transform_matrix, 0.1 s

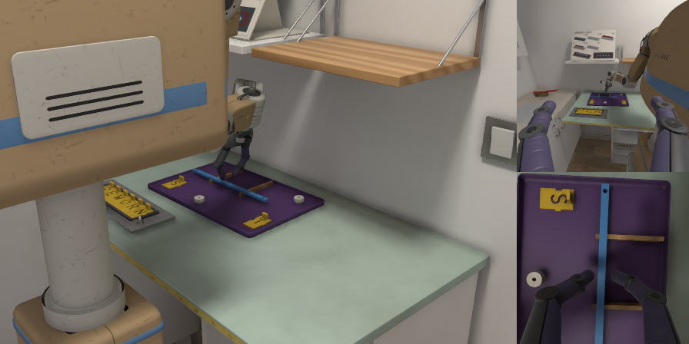R 336 -559 49, 31 2 -95, 5 -100 0, 23, tips 0 -20 146, 0 20 147. L 249 232 444, 12 -99 -7, -99 -12 2, 126, tips 0 75 146, 0 -74 147. Base. Camera -781 311 614, 70 -61 -37, -66 -75 -1
right matrix: 0.950 0.052 0.308 0.336 0.049 -0.999 0.017 -0.559 0.308 -0.001 -0.951 0.049; gripper: 0.023; thumb: 0.000 -0.020 0.146; index: 0.000 0.020 0.147
left matrix: 0.025 -0.992 0.122 0.249 -0.067 -0.123 -0.990 0.232 0.997 0.016 -0.070 0.444; gripper: 0.126; thumb: 0.000 0.075 0.146; index: 0.000 -0.074 0.147
base: 0.000 0.000 0.000

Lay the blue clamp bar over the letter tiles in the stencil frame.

right matrix: 0.950 0.051 0.308 0.338 0.049 -0.999 0.017 -0.559 0.308 -0.001 -0.951 0.045
